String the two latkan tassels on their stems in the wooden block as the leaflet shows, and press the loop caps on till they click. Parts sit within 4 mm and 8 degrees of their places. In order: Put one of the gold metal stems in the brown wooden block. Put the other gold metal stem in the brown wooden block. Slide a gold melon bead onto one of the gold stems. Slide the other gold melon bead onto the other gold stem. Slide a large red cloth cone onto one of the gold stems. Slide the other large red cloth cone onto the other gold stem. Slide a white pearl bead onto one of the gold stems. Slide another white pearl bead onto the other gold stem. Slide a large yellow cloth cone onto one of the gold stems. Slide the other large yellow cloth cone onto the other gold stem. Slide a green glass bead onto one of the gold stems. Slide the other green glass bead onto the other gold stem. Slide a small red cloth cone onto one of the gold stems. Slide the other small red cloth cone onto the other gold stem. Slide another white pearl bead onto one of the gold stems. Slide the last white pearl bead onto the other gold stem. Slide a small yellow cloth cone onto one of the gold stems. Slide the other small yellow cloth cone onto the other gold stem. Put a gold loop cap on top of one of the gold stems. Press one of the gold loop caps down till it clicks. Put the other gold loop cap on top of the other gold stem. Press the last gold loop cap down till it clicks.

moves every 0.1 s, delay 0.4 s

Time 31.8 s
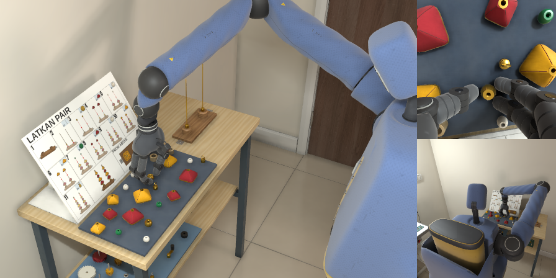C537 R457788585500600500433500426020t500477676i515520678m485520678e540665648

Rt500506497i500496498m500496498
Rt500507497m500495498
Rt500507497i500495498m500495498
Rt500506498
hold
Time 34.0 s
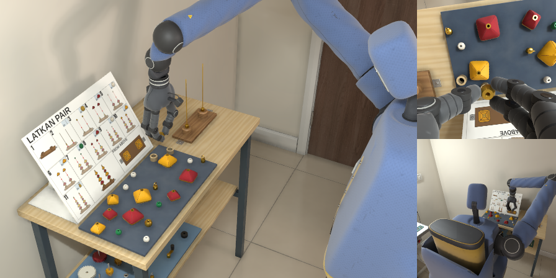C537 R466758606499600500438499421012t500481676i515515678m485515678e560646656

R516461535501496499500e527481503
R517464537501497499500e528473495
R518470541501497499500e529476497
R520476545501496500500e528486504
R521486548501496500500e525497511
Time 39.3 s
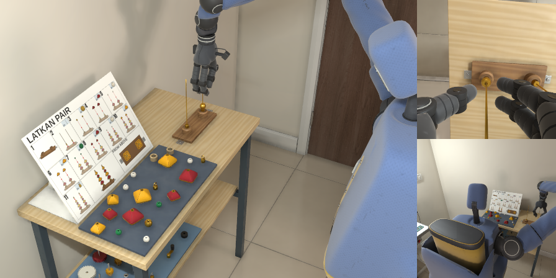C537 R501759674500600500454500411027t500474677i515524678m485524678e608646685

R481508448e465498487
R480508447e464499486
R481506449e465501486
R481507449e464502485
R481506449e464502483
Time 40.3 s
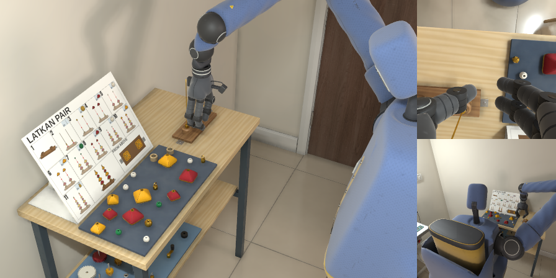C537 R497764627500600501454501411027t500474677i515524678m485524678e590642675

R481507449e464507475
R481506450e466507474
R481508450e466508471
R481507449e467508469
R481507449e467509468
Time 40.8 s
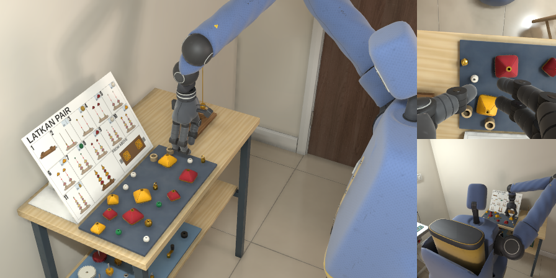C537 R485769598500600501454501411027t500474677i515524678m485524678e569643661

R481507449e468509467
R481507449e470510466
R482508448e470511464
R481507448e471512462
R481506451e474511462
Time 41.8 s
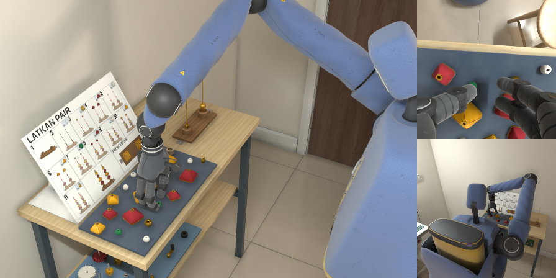C537 R464778545501600501454501411027t500474677i515524678m485524678e534650623

Re499502501
hold
hold
hold
hold
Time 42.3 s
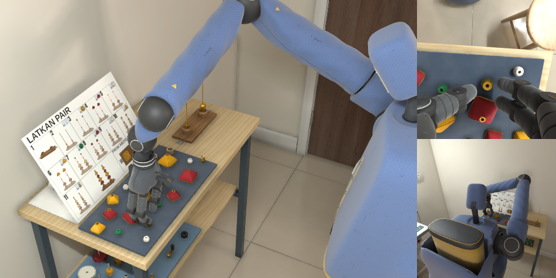C537 R460779535500600501454500411027t500474677i515524678m485524678e528653612

R500504499
R500509500
R500515500
R501517499
R501515499
R501509499
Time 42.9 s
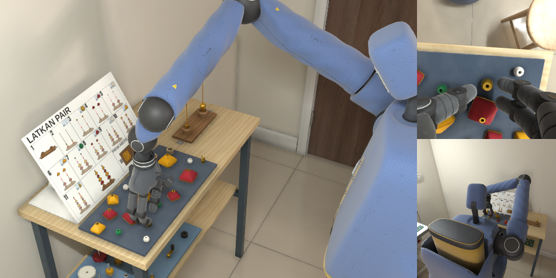C537 R460781535500600500454500411027t500474677i515524678m485524678e528653612

hold
R501500499
Rt500504500i500496500m500495500
Rt500505500i500495500
Rt500505500i500495500m500495500
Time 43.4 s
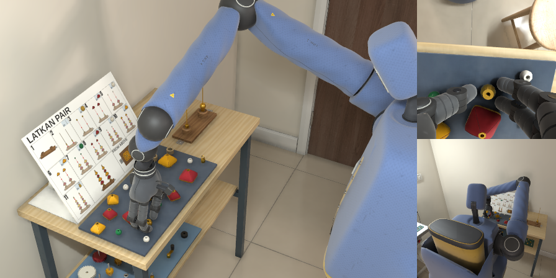C537 R460788535500600500454500411027t500474677i515524678m485524678e525658613

Rt500505500i500495500m500494500
R500500499t500505500i500495500m500494500
Rt500505500i500495500m500494500
Rt500501500i500499500m500498500
Rt500504498i500498499m500497498
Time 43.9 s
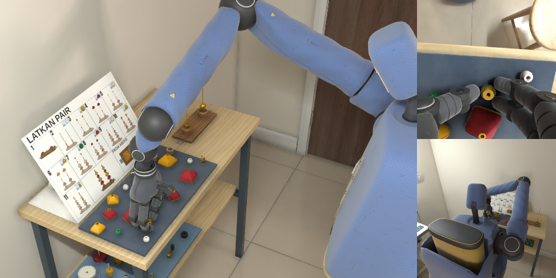C537 R460788535500600500454500411017t500479677i515520678m485519678e525658613

Rt500507497i500496498m500495497
Ri500495498
Rt500507497i500495498m500494498
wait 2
R501495499t500507498
R501490500e503494500
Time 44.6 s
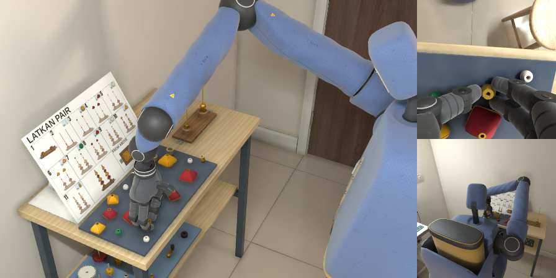C537 R460788535500600501454500411012t500481677i515516678m485515678e525658613

R501481503e506489502
R502474509e510486508
R505471523e516484519
R508471537e522483529
R509472545e525483533
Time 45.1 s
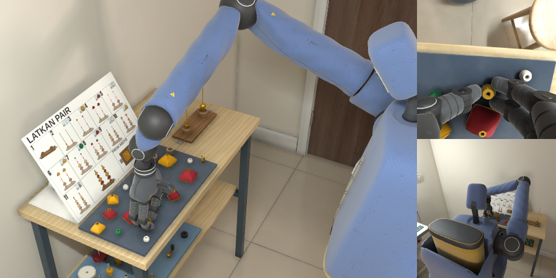C537 R460787535500600500454500411012t500482676i515516678m485515678e526657613

R509472546e526483533
R509473546500500499500e526484531
R510473547e527485529
R510473547e528486527
R509472547e529486525
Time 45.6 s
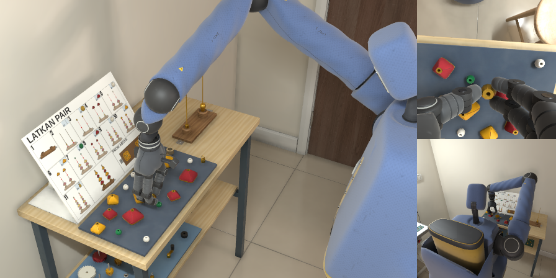C537 R463772550499600500454500411011t500482677i515516678m485515678e536647624

R509473546e528487523
R509473545e528488522
R509473545e528488520
R509473546e528488518
R509472547e528488517
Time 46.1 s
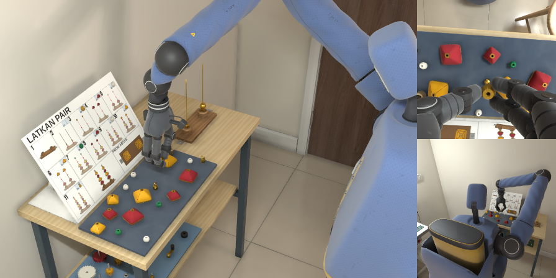C537 R468758575500600500454499411011t500482677i515516678m485515678e552639640

R510473546e527490515
R510473546e526490513
R509473545e525491511
R509472546e524491510
R510474546e522492508
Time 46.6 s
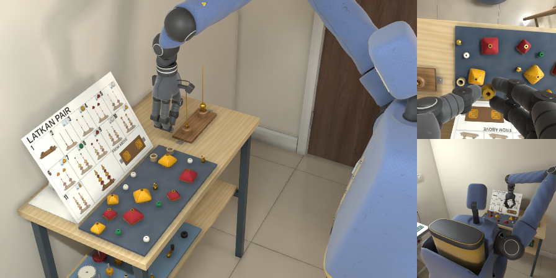C537 R472746598500600499454499411011t500482677i515516678m485515678e569632651

R510478548e520494508
R509482548e518496508
R509489545e514499509
R508494538e511501508
R506498527
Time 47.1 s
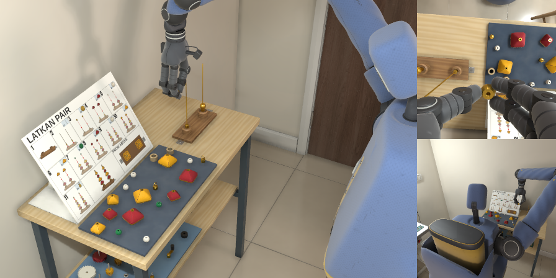C537 R478730625500600499454499411011t500482677i515516678m485515678e584626658

R503499515
R502499505
R501499500
hold
hold
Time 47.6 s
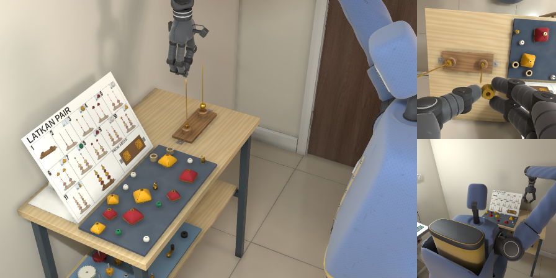C537 R482725648500600499454499411011t500482677i515516678m485515678e593625662

R502503499
R504508499
R504511499
R503511498
R501508498
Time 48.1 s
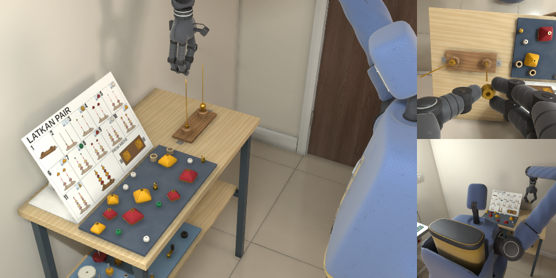C537 R483726649500600500454500411011t500482677i515516678m485515678e593625663

R501506498
R501505499
R501506499
R500511499
R500519498e496509506
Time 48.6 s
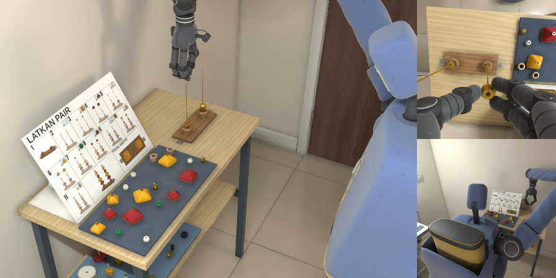C537 R484731649500600500454500411011t500482677i515516678m485515678e593628665

R500527498
R500531499
R501534499m500496499
R501535499500500501500e493519512
R501533499e493517510
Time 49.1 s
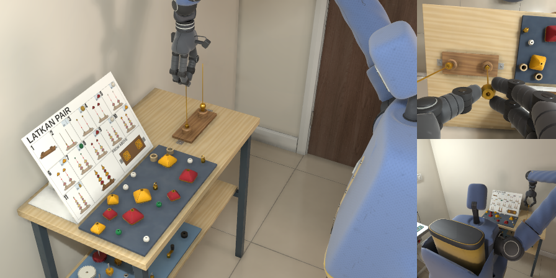C537 R484738649500600500454500411011t500482677i515516678m485515678e592631667

R501529498
R501521498
R500511499t500505498i500496499m500496499e496516509
R500503499t500502500i500499500m500499500e498513507
Rt500499500i500501500m500501500
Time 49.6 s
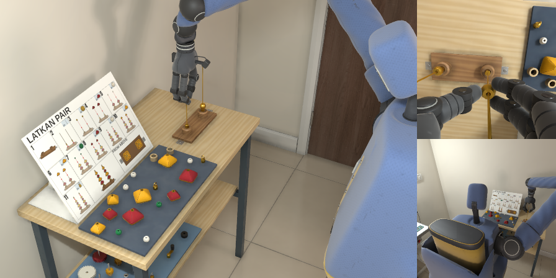C537 R484756650500600500454500411012t500482677i515516678m485516678e589639672

Rt500498500i500502500m500502500
Rt500497500i500503500m500503500
Rt500496500i500504500m500504500
R501499499t500498500i500503500m500504500
hold
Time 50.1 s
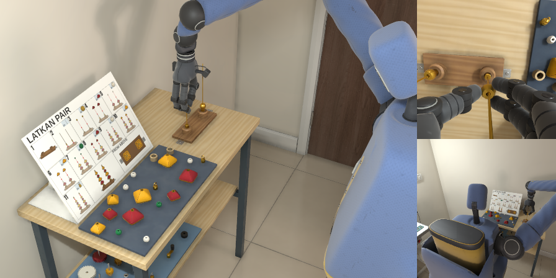C537 R484763650500600500454500411013t500481677i515517678m485516679e587645676

hold
hold
Rt500496501i500504501m500504501
Rt500480506i500520505m500520505
Rt500455506i500541505m500541505
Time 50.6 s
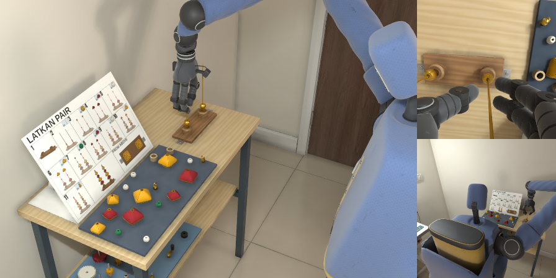C537 R484763650500600500454500411022t500477677i515521678m485522679e588645676

Rt500442499i500556500m500556500
Rt500452494i500545496m500545496
Rt500475494i500530494m500530493
Rt500488496i500514496
hold
hold
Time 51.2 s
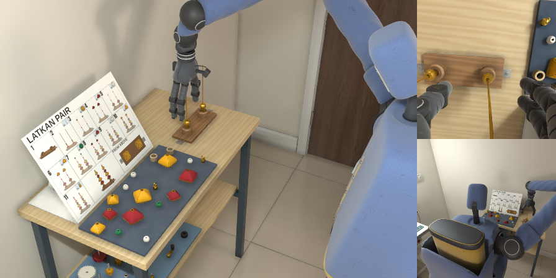C537 R484763650500600500454500411121t500426682i515570683m485570684e588645676

R500497498t500508500i500492500m500492500
R500496498t500513500i500489500m500487500
R501493497t500512500i500489500m500488500
R503492496t500509499i500490499m500489499
R507492494t500507500i500490500m500489500
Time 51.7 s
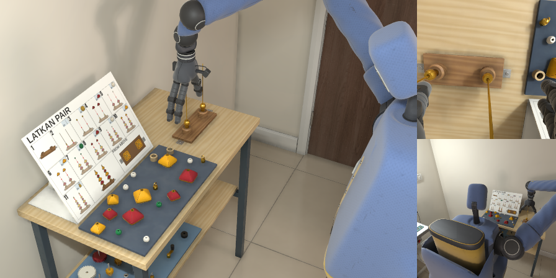C537 R484763650500600500454500411152t500407677i515590678m485590678e588645676

R511493493t500506500i500490500m500488500
R515494491t500506500i500489500m500487500
R517495489t500507500i500490500m500488500
R519496487t500508499i500489499m500488500e511497504
R520496485t500508499i500489499m500488500
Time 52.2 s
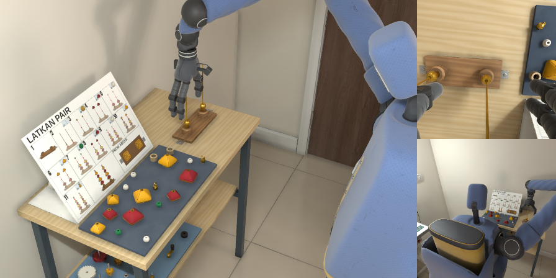C537 R486760648500600500454500411122t500425677i515571679m485569678e589644676

R518498481t500509500i500488500m500488496
R513502478500499499500t500509500i500488496m500488491
R506505476t500510500i500488491m500487483
R501507474500499500500t500509500i500487485m500494492
R497508475500499500500t500510497i500494491m500496492e487503496
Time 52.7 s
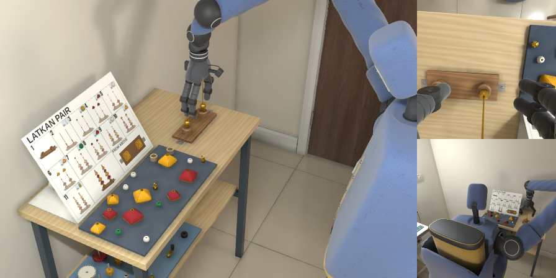C537 R495758642499600500454500411093t500437676i515554678m485550678e595642678

R496509475t500512490i500496492m500498496e484503494
R495509475499499500500t500512486i500497495e484504494
R495508475499498500500t500510488i500499499m500500499
R495508476t500505500i500498498m500498499
R495509475500499500500t500496504i500500499m500499500
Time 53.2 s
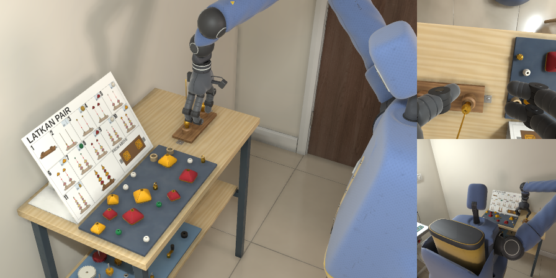C537 R497762629500600501456501410061t500452675i515537664m485535662e592642676

R496509476500499500500t500500499m500499500
R496509475t500502495i500500499
R495509475500498501500t500504496i500498499m500499499e483504491
R495508475t500501496i500500501m500501500e483503490
R495508475i500500501e483505491
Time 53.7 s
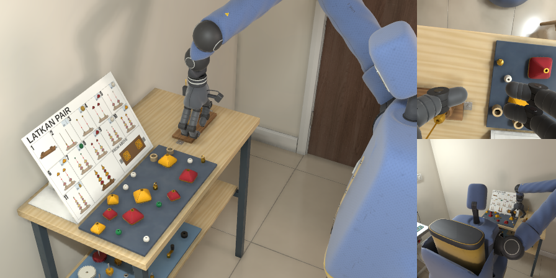C537 R494767617500600500458500409050t500461666i515534660m485533660e583643672

R495508475500499500500t500500498e482507492
R496509476e482507491
R495509476499499500500e483506491
R495508477499499500500
R496506479
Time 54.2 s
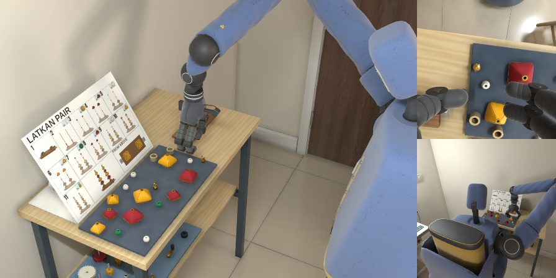C537 R491773604500600501460500408047t500464659i515534660m485534660e573645666

R497506482500499501500
R498505485
R498503488500499500500
R499502491
R499501493
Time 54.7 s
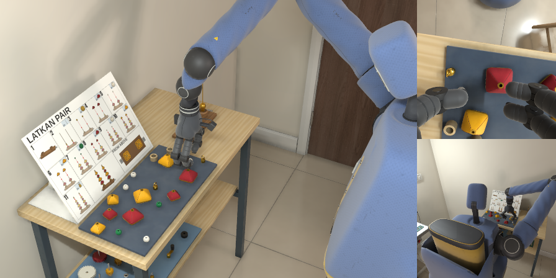C537 R488778593500600500461500408047t500464659i515534660m485534660e564647661

R500501495
R500500497
hold
hold
R501504499
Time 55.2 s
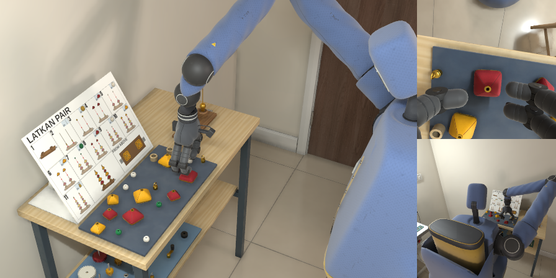C537 R487780588500600500462500407047t500464659i515534660m485534660e560649658

R501511499
R500520499e492512501
R500523499e491514500
R501520499e492514501
R501513499
R500505499
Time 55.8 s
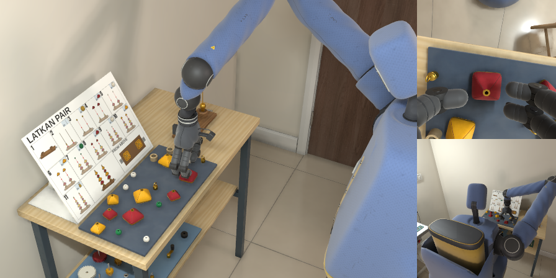C537 R487783588500600500462500407047t500464659i515534660m485534660e558651658

hold
hold
Rt500504500i500495500m500495500
hold
Ri500495500m500495500
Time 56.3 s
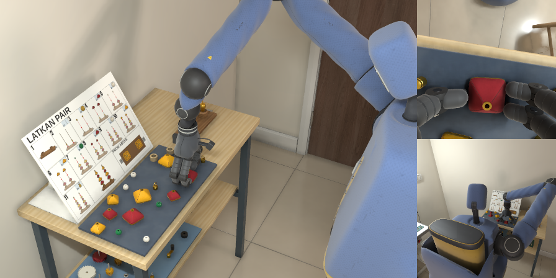C537 R487791588500600500462500407047t500464659i515534660m485534660e555655658

Ri500499499m500500499
Rt500504498i500498498m500499499
Rt500505498
hold
Ri500497499m500497499
Rt500505498i500496499
hold
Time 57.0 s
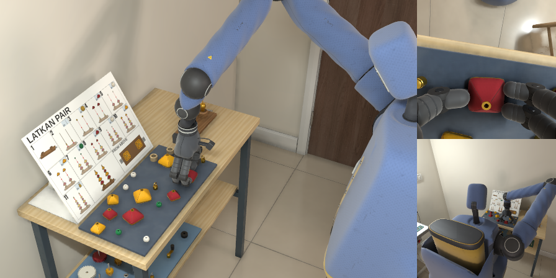C537 R487791588500600500462500407041t500467659i515531660m485531660e555655658

hold
R501495498
R501490499
R500481501
R500473505
R501465515e520481506
R502461525500501500500e527479510
R502458531e530480512
R502459534e530483511
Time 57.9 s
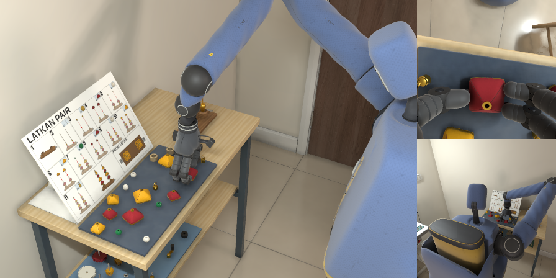C537 R487789588500600500462500407041t500467659i515531660m485531660e557653659

R502458534500501499500e529483509
R502459533501502499500e527484507
R501458533501502500500e526483505
R502458533e525484504
R502458533501501500500e524485502
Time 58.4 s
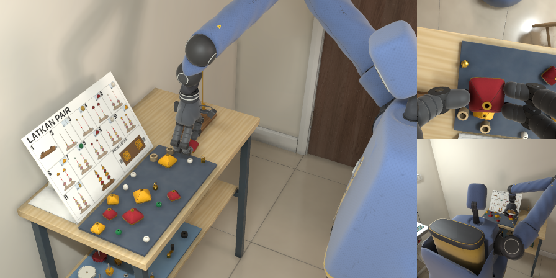C537 R488767602499600500462499408041t500467659i515531660m485531660e572642664

R502459534501502499500e522485500
R502461535e519487500
R501465539e518489501
R502473544501501500500e516493502
R502482547501502500500e513498504
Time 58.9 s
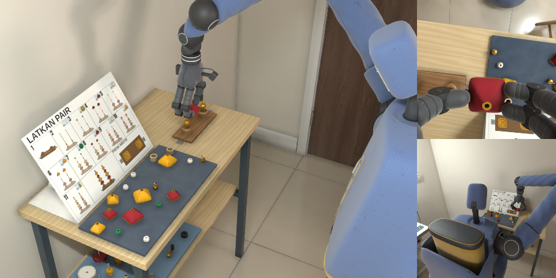C537 R489746620499600500459499409041t500467659i515531660m485531660e587633667

R503492550e510503507
R503500552501501499500e507506509
R503504552501501499500e505508510
R502506550501502500500e504509510
R502506544
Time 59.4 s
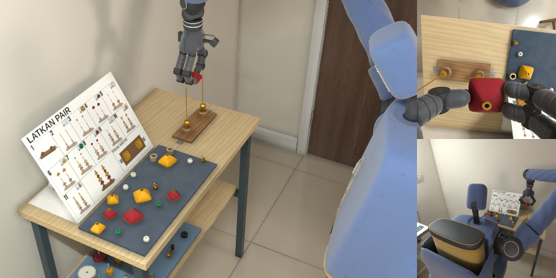C537 R490730640499600499457499410041t500467659i515531660m485531660e598628668

R503505538
R502503526
R501501515
R500499506501501500500
hold
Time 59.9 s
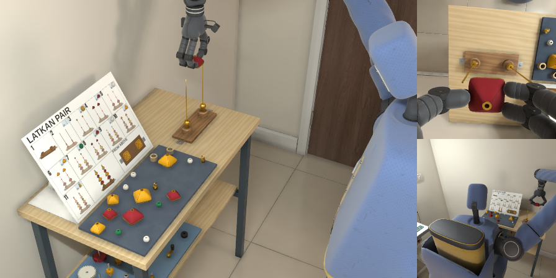C537 R491732670500600499455499411041t500467659i515531660m485531660e602632673

R501499498501500500500
hold
hold
R505499496
R510499493
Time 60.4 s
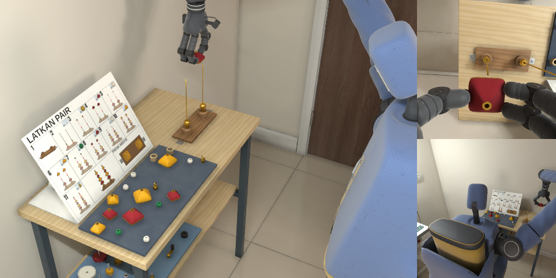C537 R492733678500600499454499411041t500467659i515531660m485531660e602633674

R513500492
R513502492e510501505
R509504494
R504505496
R501506498
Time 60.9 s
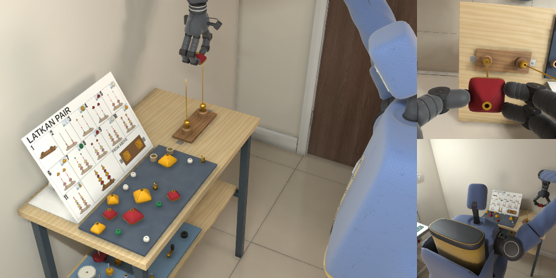C537 R494733677500600500454500411041t500467659i515531660m485531660e605633675

R500509499
R500516499
R501525499
R501533499e496517511
R500537499e495519511
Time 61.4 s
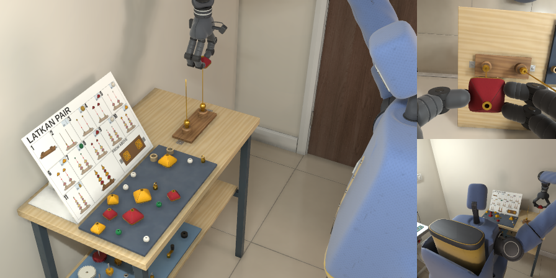C537 R498736675500600500454500411041t500467659i515531660m485531660e608634677

R500535498e495519511
R501532498e495519511
R501522499e496514508
R501513499t500504499i500497500
R501505499t500501500i500499500m500499500
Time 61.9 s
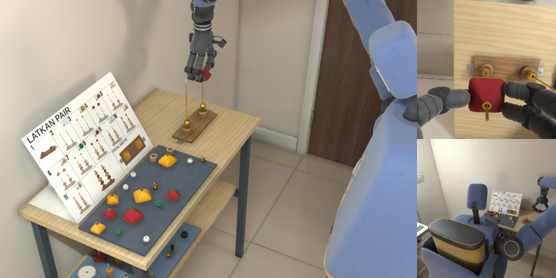C537 R497751675500600500454500411041t500467659i515531660m485531660e606641681

Rt500499500i500501500m500501500
Rt500498500i500503500m500502500
Rt500496500i500504501m500504502
Rt500496502i500504502
Rm500503502
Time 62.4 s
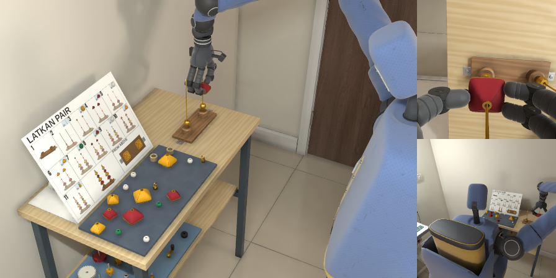C537 R498762675500600500454500411041t500467659i515531660m485531660e604646684

hold
hold
hold
R501494497t500502499i500499500m500499500
R505489496t500504497i500498499m500497499
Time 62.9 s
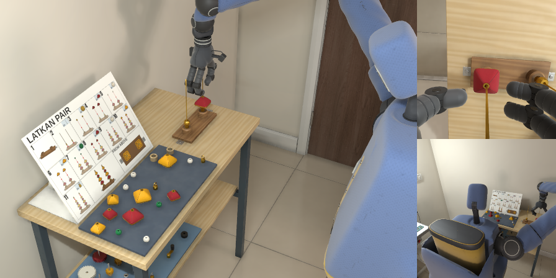C537 R498762675500600500454500411049t500463660i515535661m485535661e604646684

R516487491t500502499i500499500m500499500
R527489484t500502499i500498500m500498500
R529493471500498500500t500503499i500497499m500498499e521496505
R523496461500494500500e512495500
R504501453500490500500t500503498i500497497m500497497e491495494
R486506451500488499500t500497500i500502499m500501499e472497489
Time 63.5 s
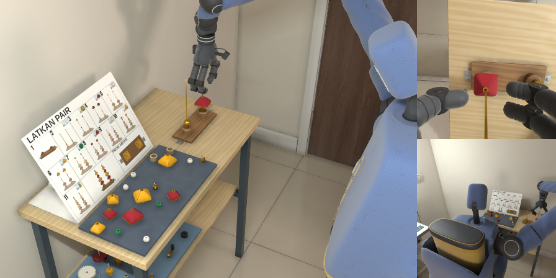C537 R500759674500600500454500411046t500465659i515534662m485534662e607645685

R476508451500487499500t500496501m500502500e462497485
R475508451499486500500e462498483
R476506452499486500500e464499483
R477506451499487500500e462500481
R476507451500487501500e462501480
